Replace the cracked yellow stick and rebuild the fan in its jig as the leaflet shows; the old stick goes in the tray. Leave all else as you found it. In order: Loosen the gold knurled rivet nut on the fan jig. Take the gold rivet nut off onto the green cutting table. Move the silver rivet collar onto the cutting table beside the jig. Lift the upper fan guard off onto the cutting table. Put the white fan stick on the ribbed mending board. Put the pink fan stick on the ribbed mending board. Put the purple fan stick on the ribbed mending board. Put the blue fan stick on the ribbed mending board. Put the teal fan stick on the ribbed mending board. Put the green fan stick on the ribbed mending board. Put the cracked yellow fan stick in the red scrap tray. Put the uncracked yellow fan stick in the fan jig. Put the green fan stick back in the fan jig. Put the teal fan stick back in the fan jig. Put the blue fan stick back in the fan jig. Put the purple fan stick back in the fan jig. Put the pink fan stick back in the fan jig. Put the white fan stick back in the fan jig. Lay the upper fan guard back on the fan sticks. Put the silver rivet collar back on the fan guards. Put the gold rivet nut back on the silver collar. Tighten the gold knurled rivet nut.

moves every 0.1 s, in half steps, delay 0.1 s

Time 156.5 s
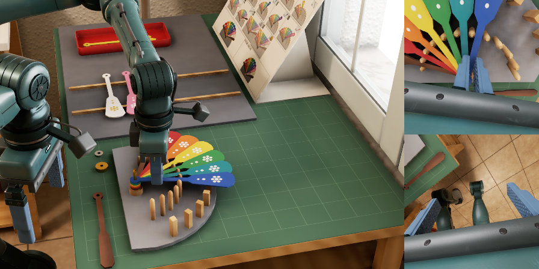C535 R445655420500600501485501401110e406613357 L480691482500600500500500400011e449621549

L500500500
L500492500
L500480500
L500456500
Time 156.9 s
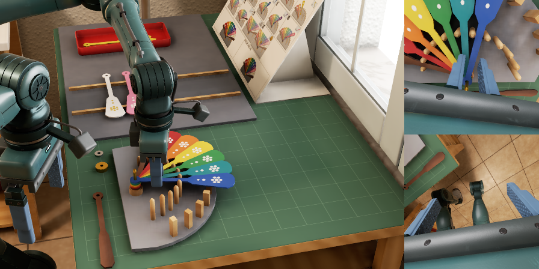C535 R445655420500600501485501401110e406613357 L480690483500600500500500400022e449620550

L500432503
L500428514500504500500
L497446531500510500500
L495472551500518500500e480486545
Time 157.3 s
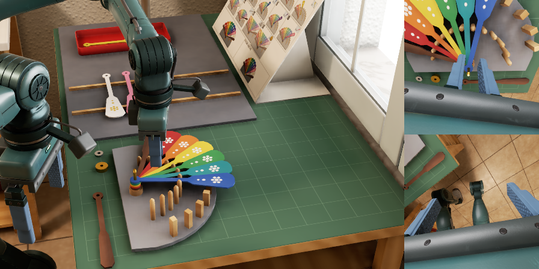C535 R445655420500600501485501401110e406613357 L480677485500600500498500400022e447615554

L492492574501526501500e473494561
L489504591501532501500e466506574
L489508596500536500500e459510578
L488508598500536500500
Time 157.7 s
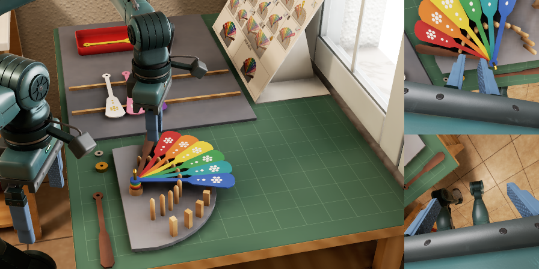C535 R445655420500600501485501401110e406613357 L478675502500600500477500403022e439615569

L486508596501536501500
L488508598501536501500
L488510598500536503500
L488508598501536501500
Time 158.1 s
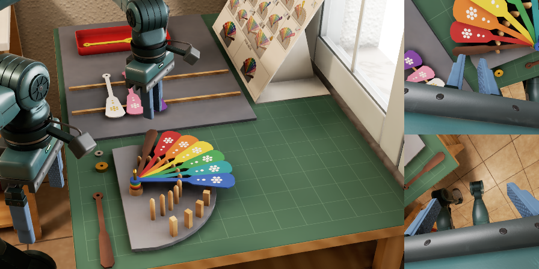C535 R445655420500600501485501401110e406613357 L475677523500600500451500413022e428619584

L488508598501536501500
L488508598500534500500
L488508598500534500500e441514540
L488508598501536501500e444512534
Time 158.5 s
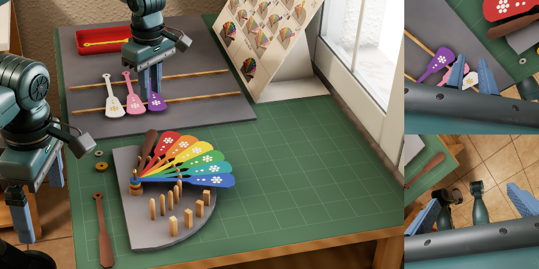C535 R445655420500600501485501401110e406613357 L473679545500600499430500429022e414624595

L489508596501536501500e446514529
L489510599501536501500
L489508596500536500500
L489508593500534500500
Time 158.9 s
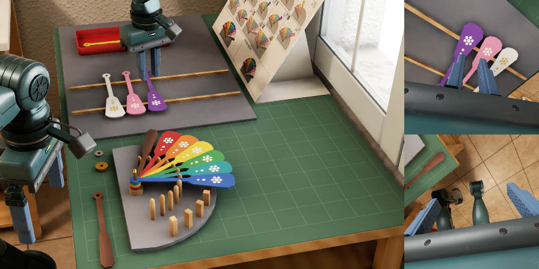C535 R445655420500600501485501401110e406613357 L470681567500600500413499450022e402627601

L489508591500532500500
L491520575501528501500
L493538552503520500500
L496546533501512499500
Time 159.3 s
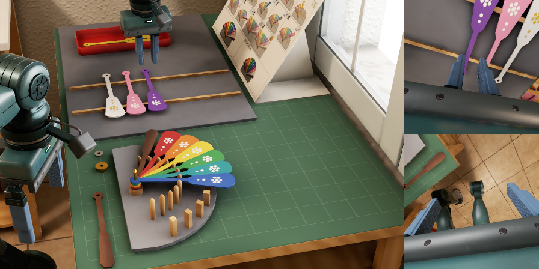C535 R445655420500600501485501401110e406613357 L468684585499600500404499471022e395630603

L497540514500506500500
L499528504
hold
hold
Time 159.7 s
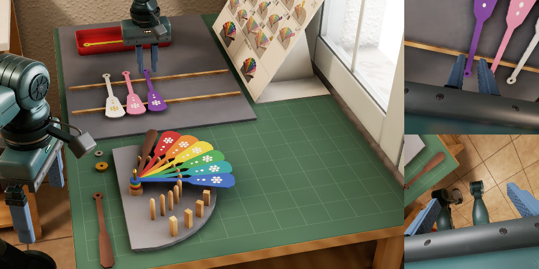C535 R445655420500600501485501401110e406613357 L468692588500600500403499475022e395630604

hold
hold
L500514500
L500526500
